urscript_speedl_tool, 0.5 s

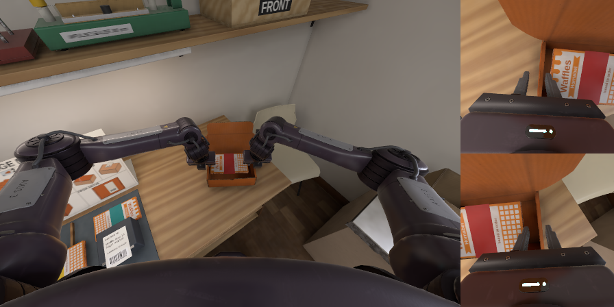R 110 594 412, 1 94 34, 100 -2 3, 33. L -119 594 404, -3 94 34, 100 2 5, 33. Base. Head 0 52. Camera 707, 0 79 62, 100 0 0

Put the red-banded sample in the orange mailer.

speedl(in_tool([-0.003, 0.010, 0.079, 0.00, 0.01, -0.03]), a=5) # right
rq_move(174) # right
speedl(in_tool([-0.011, 0.012, 0.074, 0.01, 0.00, -0.03]), a=5) # left
rq_move(174) # left
set_base([0.000, 0.000, 0.000])
set_head([0.00, 0.00])
